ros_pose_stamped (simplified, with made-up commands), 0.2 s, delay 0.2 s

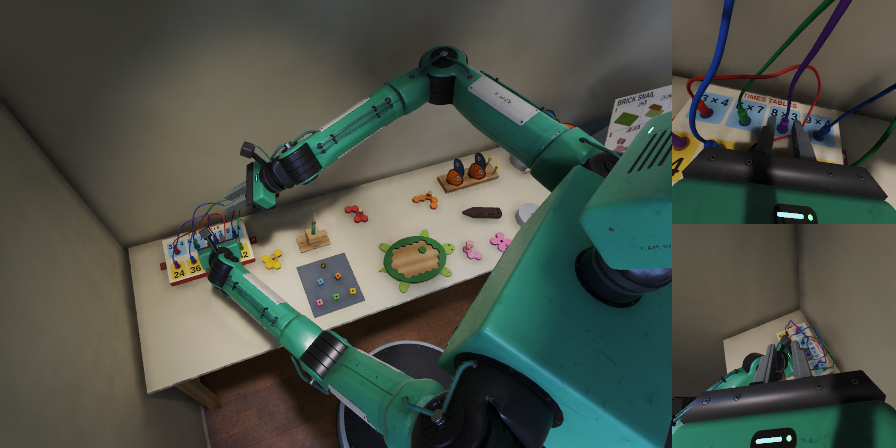R 702 79 335, 57 55 -61, 69 -72 0, 22. L 812 95 47, 73 -39 -57, -47 -88 0, 24. Base. Camera 217 380 1108, 28 -45 -85, -79 -61 6
right_pose: {position: {x: 0.7017, y: 0.0794, z: 0.3348}, orientation: {x: -0.833, y: -0.335, z: -0.410, w: 0.164}}
right_gripper: {position: 0.0220}
left_pose: {position: {x: 0.8116, y: 0.0948, z: 0.0473}, orientation: {x: 0.859, y: -0.216, z: 0.451, w: 0.111}}
left_gripper: {position: 0.0240}
base: {forward: 0.0000, left: 0.0000, turn_left: 0.000}

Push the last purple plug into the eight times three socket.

right_pose: {position: {x: 0.6978, y: 0.0793, z: 0.3368}, orientation: {x: -0.832, y: -0.336, z: -0.410, w: 0.163}}
left_pose: {position: {x: 0.8102, y: 0.0956, z: 0.0503}, orientation: {x: 0.860, y: -0.217, z: 0.448, w: 0.110}}
left_gripper: {position: 0.0243}
base: {forward: 0.0000, left: -0.0002, turn_left: 0.000}
